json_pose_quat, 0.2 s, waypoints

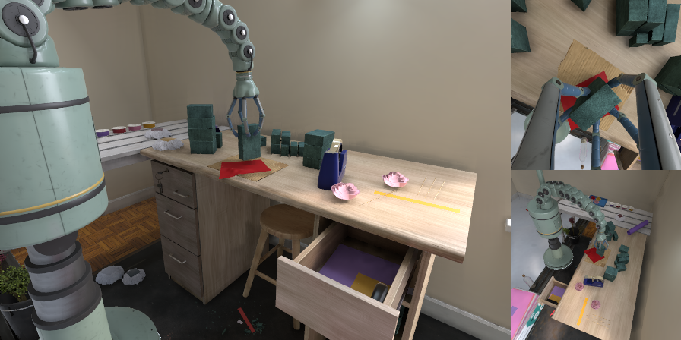R 662 -110 287, 10 -4 -99, -40 -92 0, 37, tips 0 -29 191, 43 -14 191, 12 17 190, -14 20 189, -45 -14 191. Camera -151 -786 523, 74 58 -34, 62 -78 0
{"arm": {"position": [0.662, -0.110, 0.287], "rotation": [0.008, 0.978, -0.203, 0.051], "gripper": 0.037, "thumb": [0.000, -0.029, 0.191], "index": [0.043, -0.014, 0.191], "middle": [0.012, 0.017, 0.190], "ring": [-0.014, 0.020, 0.189], "little": [-0.045, -0.014, 0.191]}}

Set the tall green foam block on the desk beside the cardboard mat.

{"arm": {"position": [0.663, -0.111, 0.289], "rotation": [0.008, 0.978, -0.203, 0.050], "gripper": 0.022, "thumb": [0.000, -0.018, 0.188], "index": [0.027, -0.011, 0.188], "middle": [0.003, 0.004, 0.185], "ring": [-0.011, 0.014, 0.188], "little": [-0.025, -0.009, 0.188]}}
